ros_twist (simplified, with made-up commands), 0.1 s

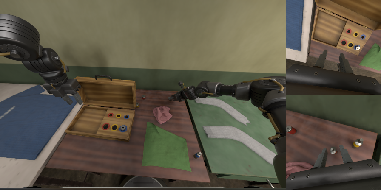R 691 -248 48, 55 32 -77, 50 -87 0, 40. L 436 329 283, 0 0 -100, 0 -100 0, 40. Base. Head 0 45. Camera 132 0 633, 71 0 -71, 0 -100 0

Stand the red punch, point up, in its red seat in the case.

right_twist: {linear: {x: -0.001, y: 0.000, z: 0.000}, angular: {x: 0.00, y: -0.08, z: 0.00}}
right_gripper: {position: 0.015}
left_twist: {linear: {x: 0.000, y: 0.000, z: 0.000}, angular: {x: 0.00, y: 0.00, z: 0.00}}
left_gripper: {position: 0.040}
cmd_vel: {linear: {x: 0.000, y: 0.000}, angular: {z: 0.00}}
head: {pan: 0.00, tilt: 0.00}
